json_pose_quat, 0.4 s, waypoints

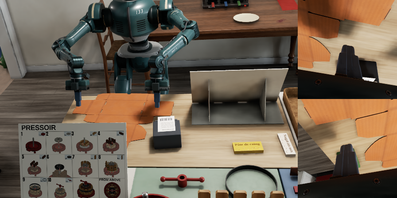R 640 -211 76, 37 -3 -93, 6 100 0, 0. L 665 193 78, 38 -3 -93, 6 100 0, 0. Base. Camera 2120 410 1021, -84 -15 -52, -11 99 -9
{"right": {"position": [0.640, -0.211, 0.076], "rotation": [0.191, 0.032, 0.981, -0.007], "gripper": 0.000}, "left": {"position": [0.665, 0.193, 0.078], "rotation": [0.192, 0.030, 0.981, -0.008], "gripper": 0.000}, "base": [0.000, 0.000, 0.000]}

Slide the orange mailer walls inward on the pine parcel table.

{"right": {"position": [0.644, -0.209, 0.029]}, "left": {"position": [0.670, 0.190, 0.031]}, "base": [-0.001, 0.001, 0.001]}
